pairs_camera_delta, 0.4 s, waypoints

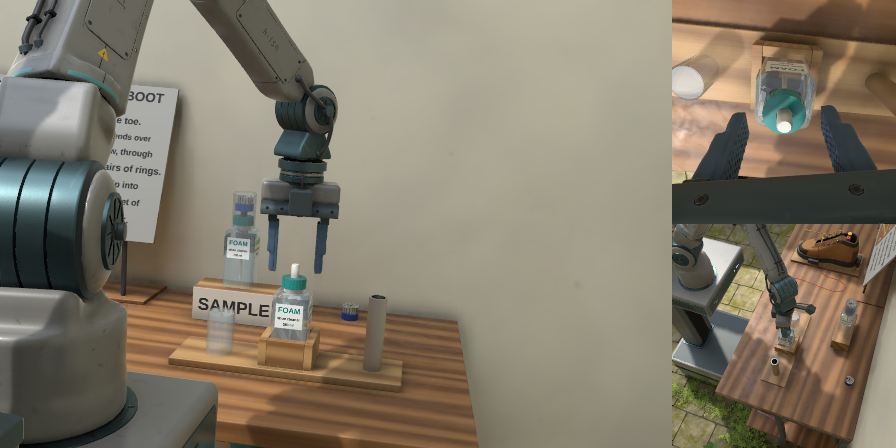R -59 57 1033, -8 98 17, 99 7 8, 55. Base. Camera 396, 8 -98 -17

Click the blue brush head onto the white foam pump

position x=+26 y=-32 z=+43 rotation rx=+8.0 ry=+1.0 rz=+0.8 | base forward=+0 left=+0 turn_left=+0.0
